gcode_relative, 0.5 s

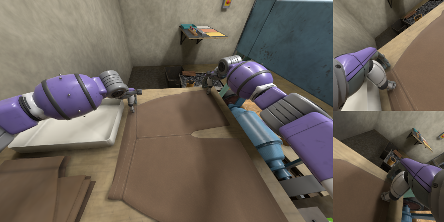R 738 -307 16, 1 0 -100, 100 -1 1, 50, tips 15 14 124, 21 79 126, 4 80 125, -12 80 122. L 629 120 16, 0 0 -100, -100 2 0, 49, tips 15 -15 124, 21 -79 126, 4 -79 125, -12 -80 122. Base. Head -6 46. Camera 192 -8 412, 69 -7 -72, -10 -99 0

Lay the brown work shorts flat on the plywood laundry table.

T1 G91 G1 X0.0 Y0.1 Z-0.8 A0.0 B0.0 C0.0 S39.7
T1 M100 (thumb) 0.3 5.2 -0.7
T1 M100 (index) 0.0 -3.2 -0.5
T1 M100 (middle) 0.0 -2.2 -0.5
T1 M100 (ring) 0.0 -5.0 0.0
T2 G91 G1 X0.0 Y0.0 Z-0.7 A0.0 B0.0 C0.0 S40.4
T2 M100 (thumb) 0.0 -5.6 -0.2
T2 M100 (index) 0.0 3.2 0.0
T2 M100 (middle) 0.0 1.7 -0.2
T2 M100 (ring) 0.0 5.1 0.0
